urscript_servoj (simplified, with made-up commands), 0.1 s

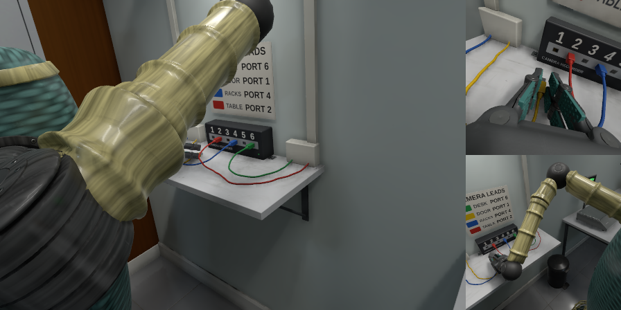R joints 113 -14 60 109 41 84 131, 627 334 30, 89 15 -42, 17 -99 0, 15. Torso joints 560. Camera 41 -528 400, 62 69 -36, 71 -69 -11
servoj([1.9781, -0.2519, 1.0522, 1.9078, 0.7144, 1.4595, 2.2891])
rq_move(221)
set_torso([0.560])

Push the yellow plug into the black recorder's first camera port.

servoj([1.9814, -0.2506, 1.0572, 1.9077, 0.7209, 1.4625, 2.2864])
rq_move(255)
